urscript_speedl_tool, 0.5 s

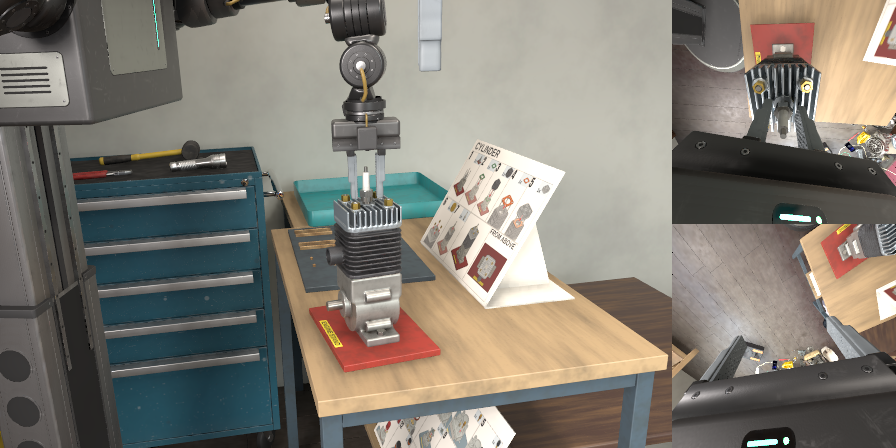R 98 21 679, 0 100 0, 12 0 99, 110. L 44 248 1018, 0 100 0, 100 0 3, 32. Base. Camera 518, -1 29 96, 100 4 0

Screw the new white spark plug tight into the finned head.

speedl(in_tool([0.000, 0.000, 0.000, 0.00, 0.00, 0.00]), a=5) # right
rq_move(0) # right
speedl(in_tool([0.001, 0.000, 0.000, 0.01, -0.01, -1.42]), a=5) # left
rq_move(181) # left
set_base([0.000, 0.000, 0.000])
